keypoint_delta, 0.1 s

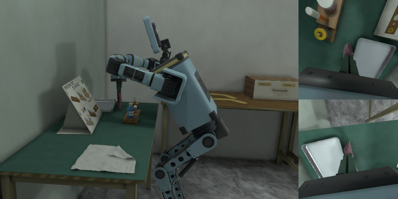R -222 385 2157, 1 100 0, 100 -1 5, 3. L -209 384 1942, 2 100 -1, -100 2 -5, 2. Base. Camera 1316, 1 22 98, 100 -3 0

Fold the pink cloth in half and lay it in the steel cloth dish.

R470528506494499501503499501 L468528506498501501498501500 B500500500
